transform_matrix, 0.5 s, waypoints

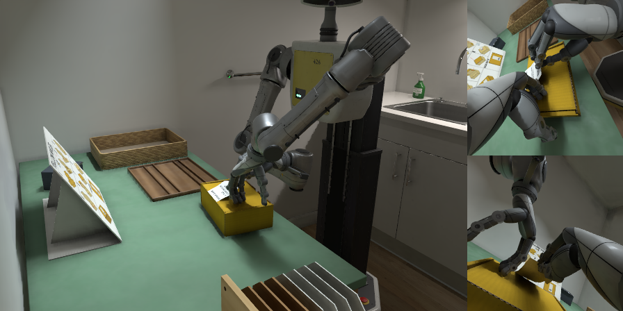R 500 141 939, 86 -9 -50, 50 -5 87, 0, tips 18 44 132, 25 53 135, 8 55 135, -11 48 129. L 518 244 901, -7 21 -97, -31 92 22, 75, tips 11 -5 134, 25 -98 135, 7 -95 135, -11 -98 131. Base. Camera 1070 1127 1396, -46 -83 -33, -88 48 0
right matrix: 0.105 0.495 0.862 0.500 0.994 -0.048 -0.093 0.141 -0.005 0.868 -0.497 0.939; gripper: 0.000; thumb: 0.018 0.044 0.132; index: 0.025 0.053 0.135; middle: 0.008 0.055 0.135; ring: -0.011 0.048 0.129
left matrix: -0.948 -0.309 -0.071 0.518 -0.317 0.924 0.213 0.244 0.000 0.224 -0.975 0.901; gripper: 0.075; thumb: 0.011 -0.005 0.134; index: 0.025 -0.098 0.135; middle: 0.007 -0.095 0.135; ring: -0.011 -0.098 0.131
base: 0.000 0.000 0.000

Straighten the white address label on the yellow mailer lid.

right matrix: 0.105 0.495 0.862 0.503 0.994 -0.049 -0.093 0.140 -0.004 0.867 -0.497 0.941; thumb: 0.012 0.076 0.116; index: 0.019 0.031 0.123; middle: 0.005 0.042 0.126; ring: -0.011 0.047 0.129
left matrix: -0.948 -0.308 -0.081 0.518 -0.318 0.921 0.225 0.245 0.005 0.239 -0.971 0.897; gripper: 0.080; thumb: 0.012 -0.005 0.134; index: 0.026 -0.098 0.135; middle: 0.007 -0.104 0.136
